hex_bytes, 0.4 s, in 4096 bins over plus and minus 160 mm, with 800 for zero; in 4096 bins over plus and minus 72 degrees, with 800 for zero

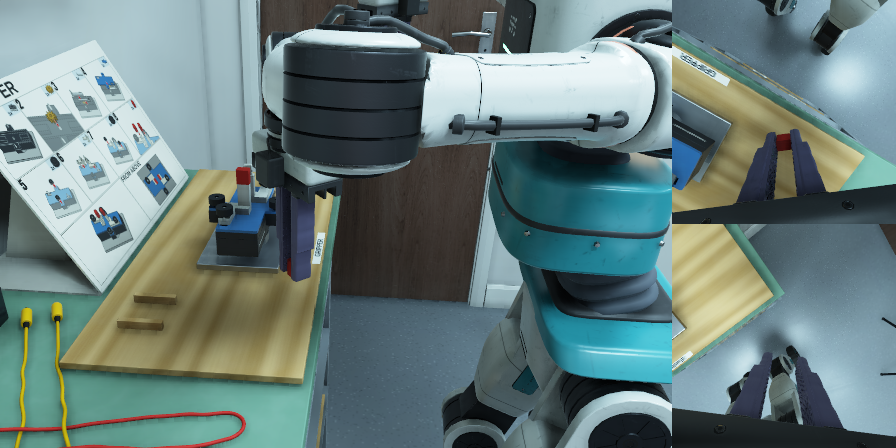R 101 260 1077, 0 100 0, 74 0 67, 31. L -42 396 663, 0 100 1, 58 1 -81, 18. Base. Camera 469, 1 45 89, 100 -3 0

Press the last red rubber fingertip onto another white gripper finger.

800800800800800800C118BA4B54397FC802597FFF800800800
